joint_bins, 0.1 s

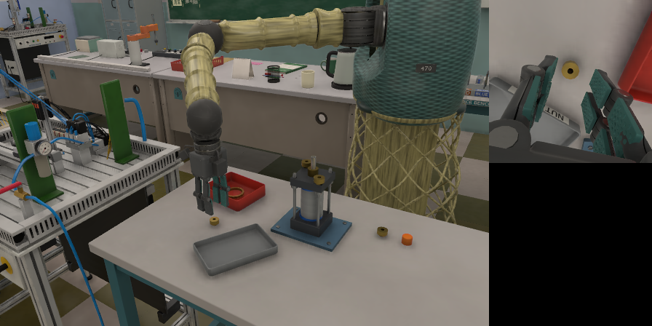R joints 94 71 73 91 -89 -77 -38, 727 -577 70, 0 0 -100, -85 53 1, 42. Torso joints 664. Base. Camera 1600 -281 607, -88 -21 -43, -21 98 -5

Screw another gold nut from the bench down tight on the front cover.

127 128 127 128 128 129 128 95 128 128 128 128
